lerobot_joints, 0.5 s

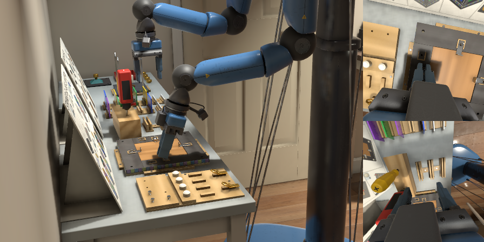R joints -11 8 100 0 -108 92, 474 -139 185, -1 0 -100, -99 -16 1, 64. L joints -5 -6 88 -6 -63 13, 459 203 43, 33 6 -94, 12 -99 -2, 8. Torso joints 815. Base. Camera 525 1508 585, -9 -94 -33, -99 11 -5
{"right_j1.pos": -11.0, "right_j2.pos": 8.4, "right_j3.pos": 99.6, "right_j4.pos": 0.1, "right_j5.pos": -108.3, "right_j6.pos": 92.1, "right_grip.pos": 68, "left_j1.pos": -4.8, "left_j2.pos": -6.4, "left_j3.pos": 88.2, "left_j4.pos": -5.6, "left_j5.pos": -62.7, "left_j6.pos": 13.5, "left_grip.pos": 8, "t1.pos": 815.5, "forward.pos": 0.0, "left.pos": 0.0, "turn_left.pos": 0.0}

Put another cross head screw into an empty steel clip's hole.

{"right_j1.pos": -11.0, "right_j2.pos": 8.4, "right_j3.pos": 99.6, "right_j4.pos": 0.1, "right_j5.pos": -108.3, "right_j6.pos": 92.1, "right_grip.pos": 68, "left_j1.pos": -4.8, "left_j2.pos": -6.3, "left_j3.pos": 88.1, "left_j4.pos": -5.6, "left_j5.pos": -62.7, "left_j6.pos": 13.5, "left_grip.pos": 21, "t1.pos": 815.5, "forward.pos": -0.2, "left.pos": 0.1, "turn_left.pos": 0.0}
